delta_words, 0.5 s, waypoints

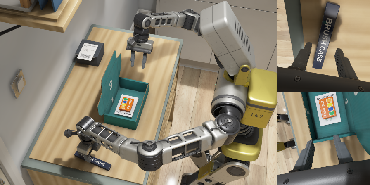R -3 1255 1186, -9 93 -36, -96 0 26, 40. L -197 1382 794, 0 100 1, 43 -1 90, 48. Base. Camera 1452, 0 78 63, 100 0 0

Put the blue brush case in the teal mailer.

R left 78 up 37 away 94 tipnear 13 tipleft 3 L down 8 B500500500
